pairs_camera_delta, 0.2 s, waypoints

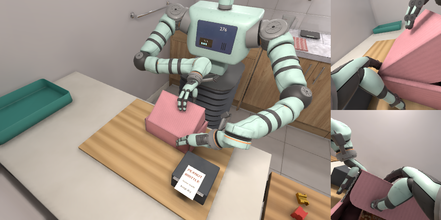R 90 -8 681, -6 99 9, -63 3 -78, 56, tips 15 6 105, 18 73 106, 4 78 105. L 99 120 661, -6 31 95, 100 -5 8, 81, tips 13 11 103, 17 -92 103, 4 -89 106. Base. Camera 600, 2 -74 -67

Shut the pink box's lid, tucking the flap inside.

R: position x=+2 y=+7 z=+8 rotation rx=+0.5 ry=-0.9 rz=+1.8 grip=+1 thumb thumb_x=-2 thumb_y=+1 thumb_z=+0 index index_x=+0 index_y=+0 index_z=+0 middle middle_x=+0 middle_y=-1 middle_z=+0 | L: position x=+0 y=+0 z=+0 rotation rx=+0.0 ry=+0.2 rz=+0.2 thumb thumb_x=+0 thumb_y=+0 thumb_z=+0 index index_x=+2 index_y=+4 index_z=+2 middle middle_x=+0 middle_y=+0 middle_z=+0 | base forward=+0 left=+0 turn_left=+0.0
